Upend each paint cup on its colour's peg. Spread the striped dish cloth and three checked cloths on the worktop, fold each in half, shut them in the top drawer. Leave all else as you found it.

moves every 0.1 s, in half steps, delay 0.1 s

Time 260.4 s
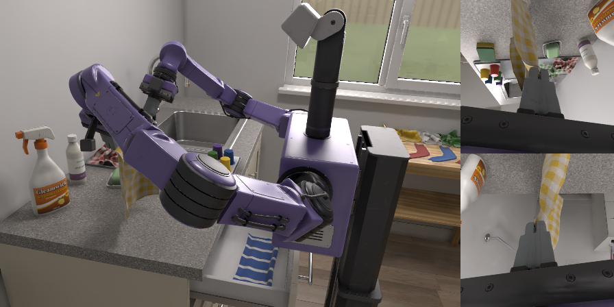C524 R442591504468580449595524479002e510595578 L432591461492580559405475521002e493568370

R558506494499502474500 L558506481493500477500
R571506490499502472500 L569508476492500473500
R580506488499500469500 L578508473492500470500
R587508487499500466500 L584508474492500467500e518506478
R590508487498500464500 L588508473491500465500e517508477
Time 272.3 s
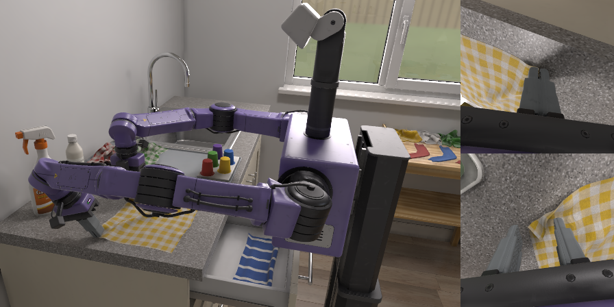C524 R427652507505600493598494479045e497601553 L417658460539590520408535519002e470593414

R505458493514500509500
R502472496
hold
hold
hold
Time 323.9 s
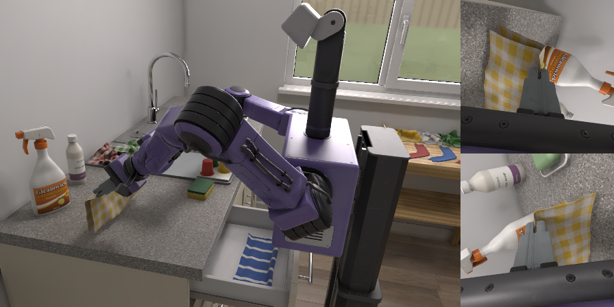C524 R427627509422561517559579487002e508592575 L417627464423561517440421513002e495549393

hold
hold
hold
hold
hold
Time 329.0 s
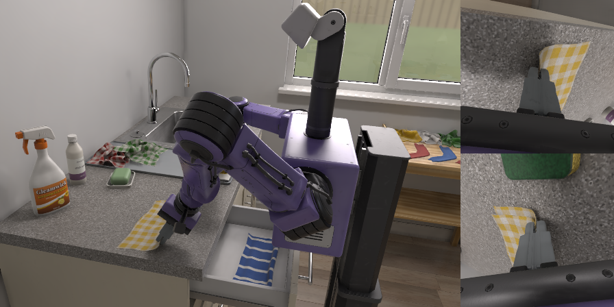C524 R470657500451587511585550482002e509602577 L460657455451586511416450518002e495550390

R510506499498500491500
L504502499499500496500
hold
hold
hold
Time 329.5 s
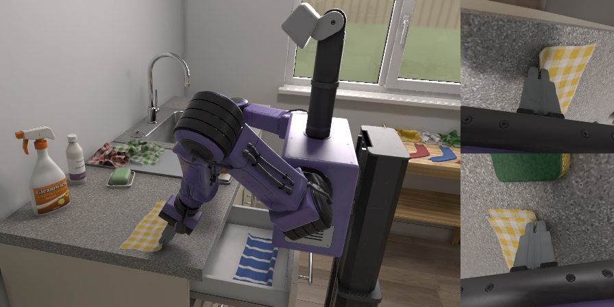C524 R471658500455589510587546481002e509603577 L462658455455589510413454519002e495550390

R503500497499500493518 L501500499498500491518
R506498498497500484500 L504500499495500483500
R507498496494500476500 L507498499493500474500e498506491
R509496498492500470520 L507498499493500468520
R509498498492500467500 L510498499494500466500
R510498496492500464500 L511498498492500464500
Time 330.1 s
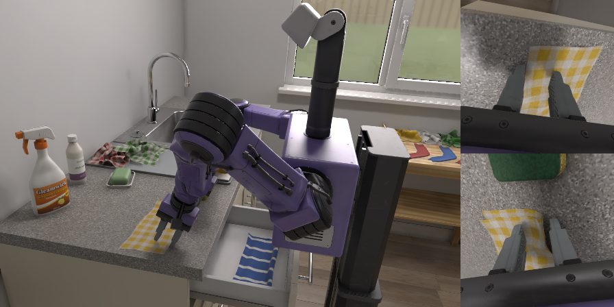C524 R473658499465594507591535480040e509604577 L463658454466594507409465520040e495551389

R510498496494500466500 L511496498492500464500
R511494498494500466500 L513494499494500466500
R510484499493500471500 L510484499495500470500
R507472499494500476500 L507474499494500476500
R504464499496500480500 L504464499496500480500
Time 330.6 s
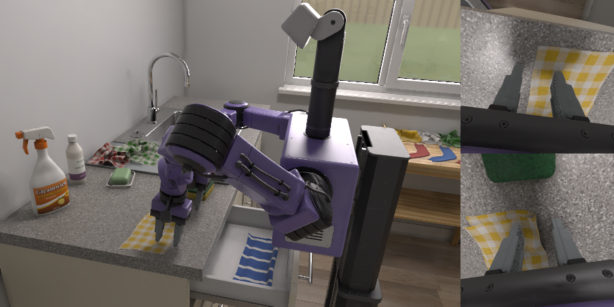C524 R475657499489599502597511479040e509605577 L465657454489599502403489521040e492555387

R501464499497500484500 L503464500497500484500
R500474500 L500474500
R500486500 L500486500
hold
hold
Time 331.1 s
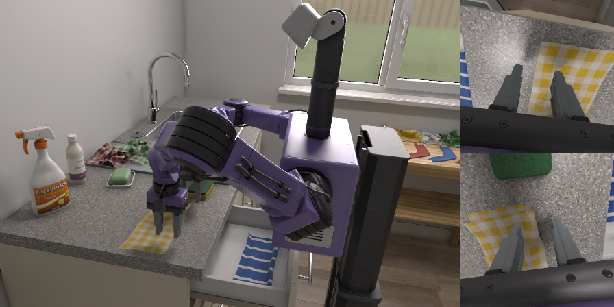C524 R475651498499600500598501479040e508602576 L465651454500600500402500521040e493555386

hold
R499508499500500497492 L499510499500500497492
R495520497 L497520497
R492532494 L495532494e483518502
R489538494500500497500 L492538494500498497500e481520503
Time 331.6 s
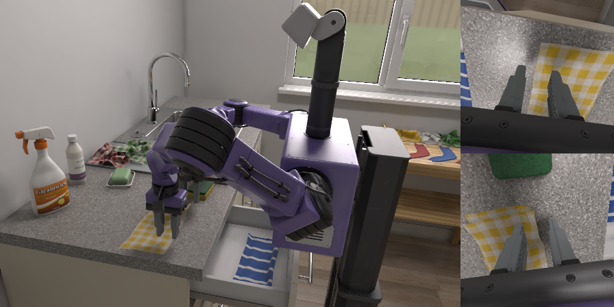C524 R475652498500600500598500479032e508603575 L465652454501600500402501521032e492555386

R492536494500502497500 L492538494e481522503
R493532495500502497500 L493532495
R496522496 L497520497499500499500
R499512499499500499500 L499510499
hold
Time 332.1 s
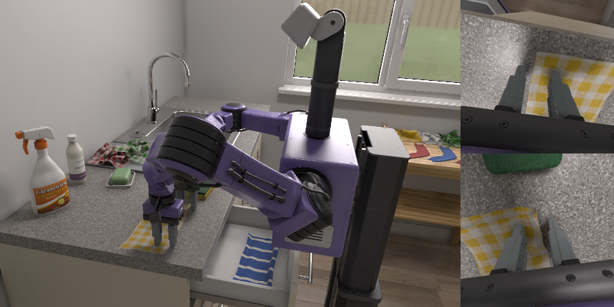C524 R473659497502600500598498478032e507606574 L464659453502600500402502521032e489559387

R500500500
hold
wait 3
R501502501 L501502501
R501506501 L500504500
R500508500 L500506500
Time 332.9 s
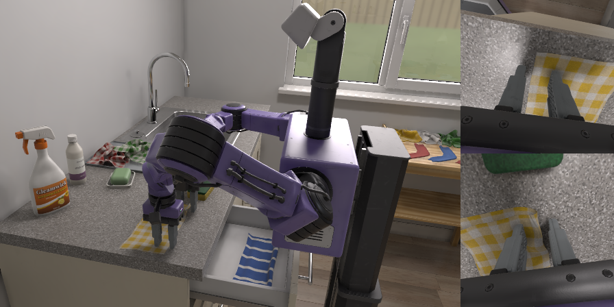C524 R473659497502600499598497478032e507607574 L464659453503600499402503521032e488559387

R500510500 L500506500
R500510500
R500510500 L500504500
R500510500 L500506500
R500510500500500500495 L500506500500500500495
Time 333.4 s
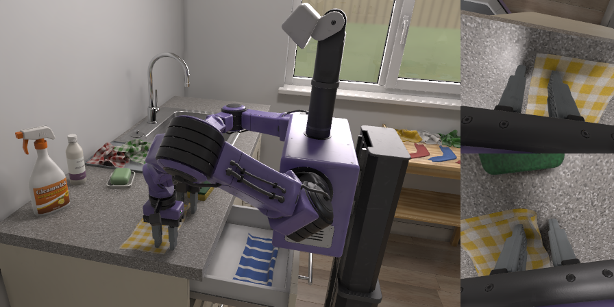C524 R473660497502600500598498478032e507607574 L464660453502600499402503521032e488559388

R499508501 L497504500
R496508501500500497490 L496504501500500500490
R496506501 L493504501
R493506501500500497495 L493504501501500499495
R491506502 L493506501
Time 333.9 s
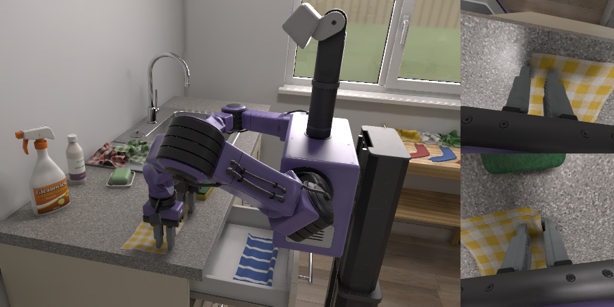C524 R473660497502600500598498478017e506607573 L463660453502600499402502521017e488559388

R491508502499500499494 L493506501500500497495
R491508502 L491506502
R491506502500500500494 L490506501499500499494
R490508501500500500494 L489506502500500500494
R489508502 L490506501
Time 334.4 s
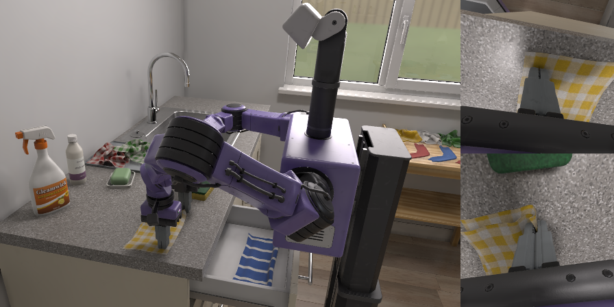C524 R471660498502600500598498478004e506607573 L462660453502600500402502521001e487560388

hold
hold
hold
hold
L496498501500500503519
L496492501501500504500
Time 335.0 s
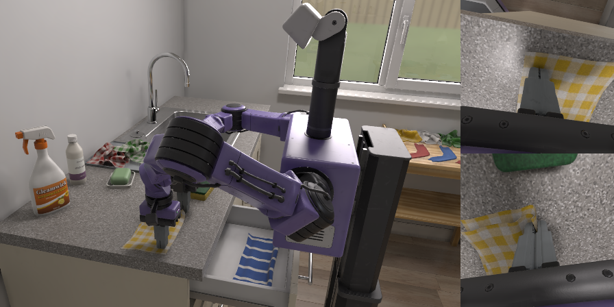C524 R470660498502600500598498478004e506607573 L461660453502600500402502521001e487560389

L496488501501502507500
L497484500502502509532
L496486501
hold
L493498501
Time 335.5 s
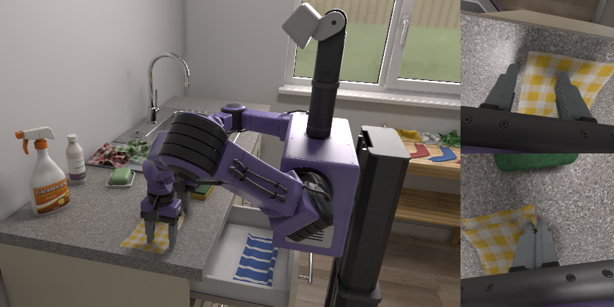C524 R470660498502600500598498478004e506607573 L461658453497600501402497521052e489558388

hold
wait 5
L497502503
hold
hold
hold
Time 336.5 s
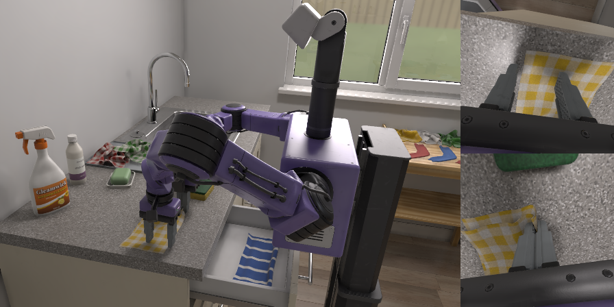C524 R470660498502600500598498478004e506607573 L460658454497600501402497521052e489558388

L500502500
L500506500
L501508499
L501510499499498501500
hold
hold
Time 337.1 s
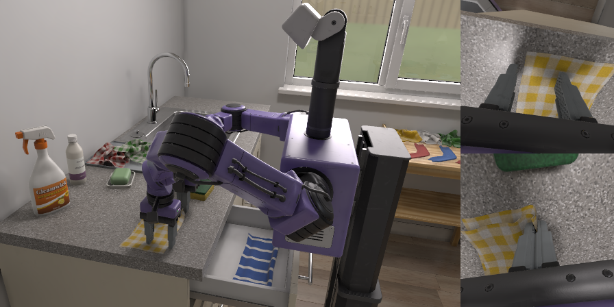C524 R470660498502600500598498478004e506607573 L460659453497600501402497521052e489558388

L499502501500500500500
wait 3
L499504499
L499506499
L500508500
L499508501
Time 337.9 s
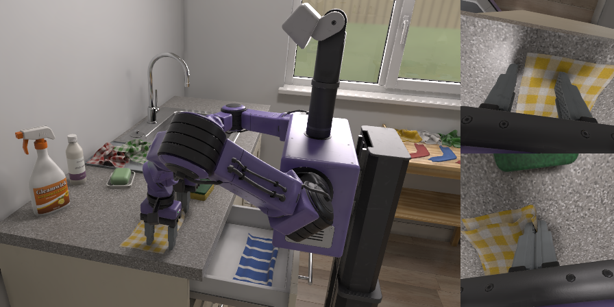C524 R470660498502600500598498478004e506607573 L460660453496600501402496521052e489558388

L499508501
L497508500
L497508500
L496508501500500500496
hold
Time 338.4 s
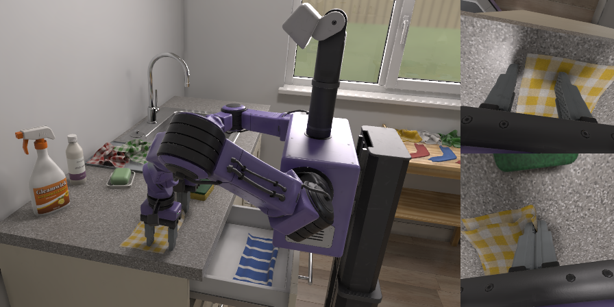C524 R470660498502600500598498478004e506607573 L460661453497600501402497521052e488559389

L490508501501500501494
L489506502
L489506502500500500494
L487506503
L489508502499500501496
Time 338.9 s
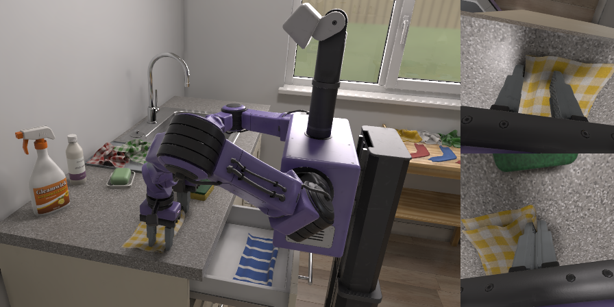C524 R470660498502600500598498478004e506607573 L460661454497600501402497521038e488559389

L490506501
L490508501500500500496
hold
L490506501500500500495
L490508501
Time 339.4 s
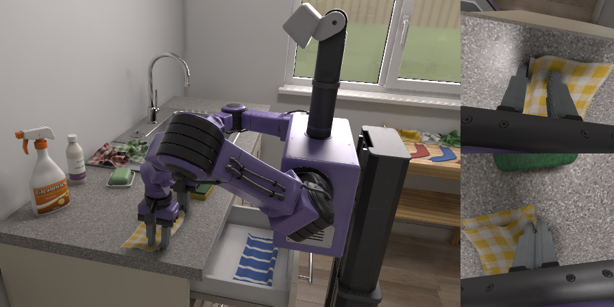C524 R470660498502600500598498478004e506607573 L458661454496600500402496521025e487559390

L491508502500500500496
L491508502
L491508502501500499495
L490508501
L492508499500500497495
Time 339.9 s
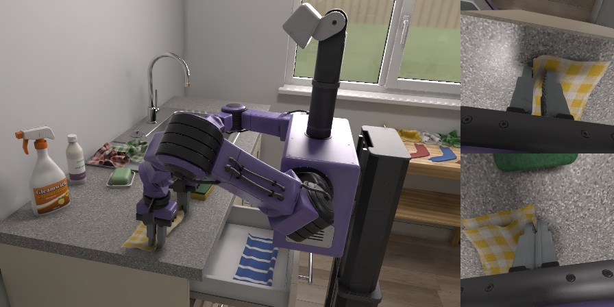C524 R470660498502600500598498478004e506607573 L457661454496600501402496521016e487559390

L492508499
L490508501499498499494
L489508502500498500494
hold
L493508501
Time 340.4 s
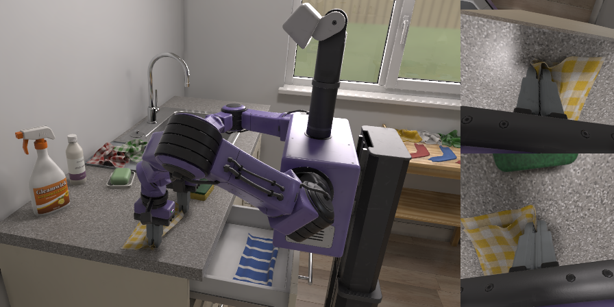C524 R470660498502600500598498478004e506607573 L456660455496600500402496521006e487560391

hold
hold
L496508498500500500490
hold
hold
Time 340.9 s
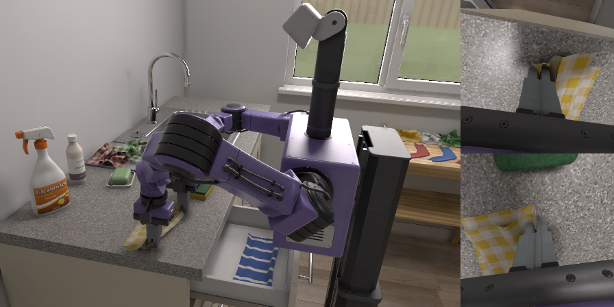C524 R470660498502600500598498478004e506607573 L455660455496600501402496521003e486560391

hold
R496494501500498503500 L497496500501500501500
R494480502502498509500 L499484499501500504500
R491460502502498514500 L499466499502500509500
R493444501503500519500 L501450499502500511500
R494434502504498520500 L503440500503500513500
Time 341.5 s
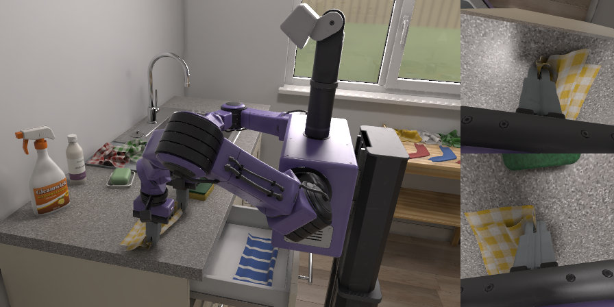C524 R469657498497600501598503479002e506606574 L455657455493600502402493521003e488558390

R493432504506498522500 L504438502502500514500
R491432505506500524500 L503438503503500519500e540472478
R491430505505500527500 L501436504504500523500e544470477
R493426507505500530500 L501430504507500529500e550468475
R494424508507500532500 L504426504507500532500e555464478
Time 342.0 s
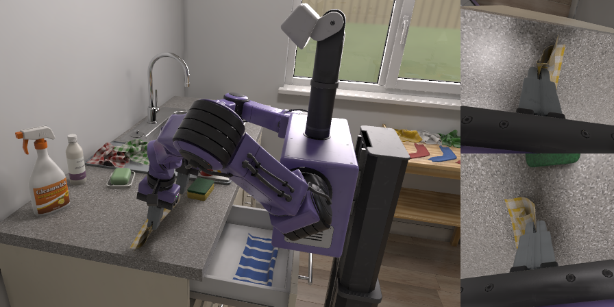C524 R467643499480598504596520480002e507597575 L455645455480598504404480521003e496552386

R494424508508500533500 L504428504506500534500e556468479
R494428508508500533500 L504432507507500532500e548480476
R493438507507500529500 L502442506507500529500e537490475
R494450505506500524500 L501454504506500524500e525496477
R494470502503500516500 L500470503e515500484
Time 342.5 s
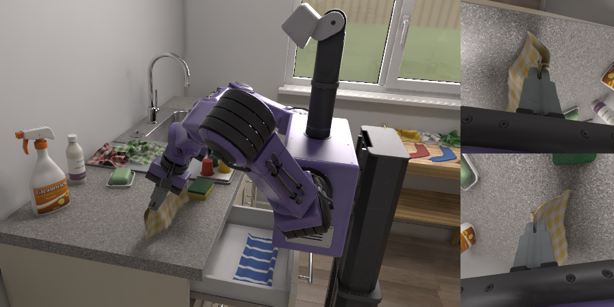C524 R466628500459591509589542481002e510588576 L456630456459591509411458519003e506546380

L499484501501500510500
R499496501
hold
hold
hold
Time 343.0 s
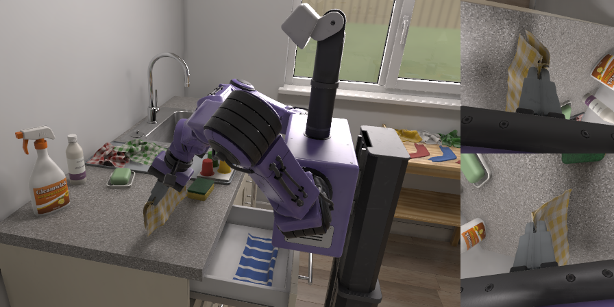C524 R466625501454588510586547482002e511585576 L456628457454588510414453519003e508546379

R501500499
hold
L501500499
R501500499
hold
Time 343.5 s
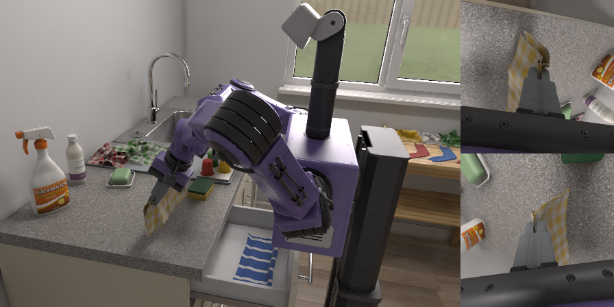C524 R466625501454588510586547482002e511585576 L456628456454588510414453519003e508546379

hold
hold
hold
hold
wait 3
B498500500
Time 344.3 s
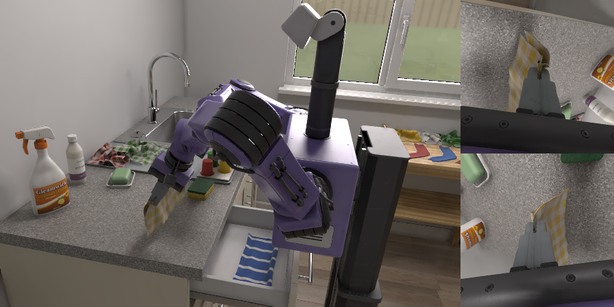C524 R466625500454588510586547482002e511585576 L456628456454588510414453519003e509546378

B490500500
B476500500
B461500500
B449500500
B442500500
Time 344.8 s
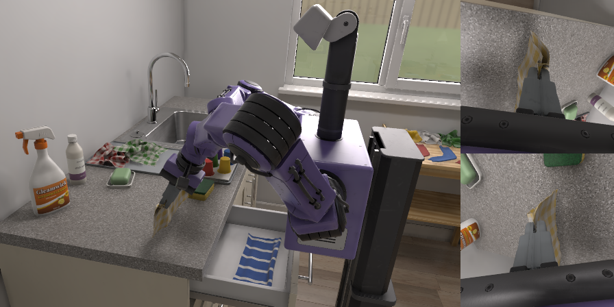C524 R476626498455589510587547482002e519585574 L467628454454588510414453519003e517546377

B440500500
B442500500
B448500500
B458500500
B472500500
